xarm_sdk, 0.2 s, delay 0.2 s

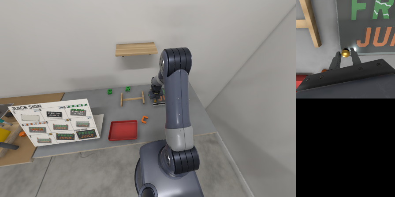R 516 12 55, 0 0 -100, 25 -97 0, 32. Base. Head -8 52. Camera 16 143 749, 61 -9 -79, -14 -99 0
arm.set_servo_cartesian([515.6, 11.7, 55.0, -179.9, 0.1, 14.2])
arm.set_gripper_position(251)
base.move(0.0, 0.0, 0.0)
head.move(-8.0, 52.1)

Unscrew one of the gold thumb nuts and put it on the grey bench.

arm.set_servo_cartesian([515.3, 11.3, 55.3, -180.1, -0.3, 14.2])
arm.set_gripper_position(142)
head.move(-7.9, 52.1)
